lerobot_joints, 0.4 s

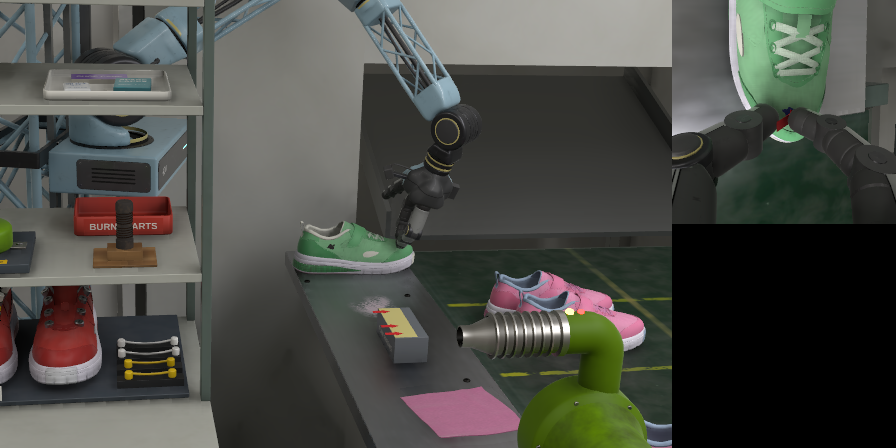R joints -34 54 -35 100 -130 -65 52, 639 174 81, -34 24 -91, -12 95 29, 6, tips 0 -16 176, 30 125 157, 0 14 178, -30 125 157. Torso joints 518. Base. Camera 610 -2107 802, -5 95 -30, 100 6 4
{"j1.pos": -34.1, "j2.pos": 54.0, "j3.pos": -34.8, "j4.pos": 100.0, "j5.pos": -130.4, "j6.pos": -64.9, "j7.pos": 52.0, "grip.pos": 4, "thumb_x.pos": 0.0, "thumb_y.pos": -16.1, "thumb_z.pos": 176.1, "index_x.pos": 30.3, "index_y.pos": 124.6, "index_z.pos": 157.0, "middle_x.pos": 0.0, "middle_y.pos": 13.6, "middle_z.pos": 178.0, "ring_x.pos": -30.3, "ring_y.pos": 124.7, "ring_z.pos": 156.8, "t1.pos": 518.3, "forward.pos": 0.0, "left.pos": 0.0, "turn_left.pos": 0.0}

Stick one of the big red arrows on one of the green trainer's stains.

{"j1.pos": -33.1, "j2.pos": 54.3, "j3.pos": -34.3, "j4.pos": 100.1, "j5.pos": -129.7, "j6.pos": -65.1, "j7.pos": 51.2, "grip.pos": 7, "thumb_x.pos": 0.0, "thumb_y.pos": -18.0, "thumb_z.pos": 176.0, "index_x.pos": 30.3, "index_y.pos": 124.4, "index_z.pos": 157.2, "middle_x.pos": 0.0, "middle_y.pos": 16.6, "middle_z.pos": 178.0, "ring_x.pos": -30.3, "ring_y.pos": 124.8, "ring_z.pos": 156.7, "t1.pos": 518.3, "forward.pos": 0.0, "left.pos": 0.0, "turn_left.pos": 0.0}
